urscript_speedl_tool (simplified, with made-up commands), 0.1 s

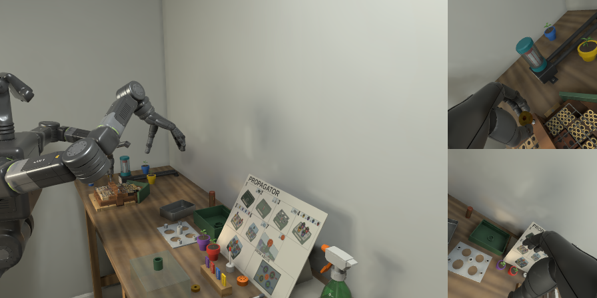R -210 330 1301, 0 100 0, 93 0 37, 96, tips 15 -12 123, 21 106 124, 4 106 125, -13 107 122, -28 104 102. L -581 605 1862, 0 100 0, 34 0 -94, 19, tips 15 -28 125, 25 -62 126, 6 -63 125, -10 -42 56, -22 -41 51. Base. Camera 713, 0 25 97, 100 1 0

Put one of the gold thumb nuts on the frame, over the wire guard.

right: speedl(in_tool([0.000, 0.000, 0.000, 0.00, 0.00, 0.00]), a=5)
right: rq_move(0)
right: set_thumb([0.000, 0.000, 0.000])
right: set_index([0.000, 0.000, 0.000])
right: set_middle([0.000, 0.000, 0.000])
right: set_ring([0.000, 0.000, 0.000])
right: set_little([0.000, 0.000, 0.000])
left: speedl(in_tool([-0.001, 0.001, 0.018, 0.00, 0.00, 0.00]), a=5)
left: rq_move(244)
left: set_thumb([0.000, 0.000, 0.000])
left: set_index([0.000, 0.000, 0.000])
left: set_middle([0.000, 0.000, 0.000])
left: set_ring([0.000, 0.000, 0.000])
left: set_little([0.000, 0.000, 0.000])
set_base([0.000, 0.000, 0.00])
